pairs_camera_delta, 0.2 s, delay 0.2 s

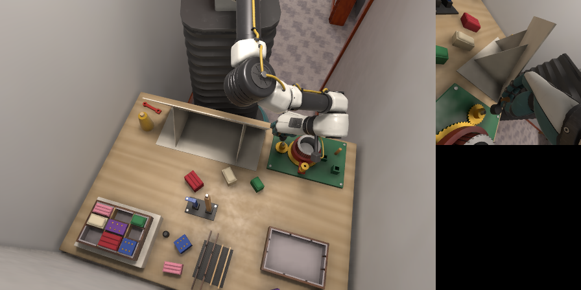R 227 -46 949, -5 14 99, -95 -30 0, 5, tips 16 35 125, 24 56 125, 6 55 124, -10 43 56, -22 42 51. Base. Camera 953, -1 -44 -90

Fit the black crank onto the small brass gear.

position x=-1 y=+4 z=+10 rotation rx=+0.3 ry=+0.0 rz=+0.1 grip=-5 thumb thumb_x=-3 thumb_y=+15 thumb_z=-6 index index_x=-1 index_y=-4 index_z=-1 middle middle_x=-1 middle_y=-11 middle_z=-6 ring ring_x=+0 ring_y=+0 ring_z=+0 little little_x=+1 little_y=-1 little_z=+1 | base forward=+0 left=+0 turn_left=+0.0
